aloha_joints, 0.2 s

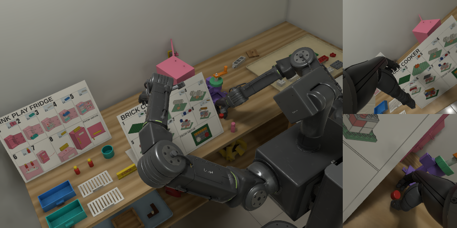R joints 101 27 -125 98 52 -51 91, 583 -101 18, 0 0 -100, 100 1 0, 33, tips 13 17 104, 20 62 105, 5 63 105, -8 34 56, -18 33 50. L joints -17 133 34 107 108 -59 42, 507 261 340, 0 0 -100, -100 0 0, 81, tips 13 10 103, 18 -89 104, 3 -90 105, -11 -90 102, -24 -88 86. Torso joints 604. Base. Camera -315 614 1178, 64 -32 -70, -54 -84 -10
[-0.288, 2.321, 0.594, 1.861, 1.888, -1.022, 0.741, 1.00, 0.013, 0.010, 0.103, 0.018, -0.089, 0.104, 0.003, -0.090, 0.105, -0.011, -0.090, 0.102, -0.024, -0.088, 0.086, 1.766, 0.478, -2.189, 1.702, 0.913, -0.887, 1.594, 0.41, 0.013, 0.017, 0.104, 0.020, 0.062, 0.105, 0.005, 0.063, 0.105, -0.008, 0.034, 0.056, -0.018, 0.033, 0.050, 0.604, 0.000, 0.000, 0.000]

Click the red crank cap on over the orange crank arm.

[-0.288, 2.321, 0.594, 1.862, 1.888, -1.022, 0.741, 1.00, 0.013, 0.010, 0.103, 0.018, -0.089, 0.104, 0.003, -0.090, 0.105, -0.011, -0.090, 0.102, -0.024, -0.088, 0.086, 1.764, 0.478, -2.189, 1.703, 0.910, -0.886, 1.597, 0.37, 0.013, 0.020, 0.104, 0.020, 0.059, 0.105, 0.005, 0.061, 0.105, -0.009, 0.034, 0.055, -0.018, 0.032, 0.050, 0.604, 0.000, 0.000, 0.000]
